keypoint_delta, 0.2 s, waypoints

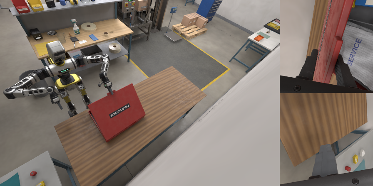R -625 1226 639, 40 76 -51, 47 -64 -60, 0. L -149 1139 805, 45 69 -57, -43 72 54, 32. Base. Camera 1512, 11 80 59, 99 -13 0

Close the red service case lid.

R500500500500500500500500500 L492515511501497498497503502 B500500500
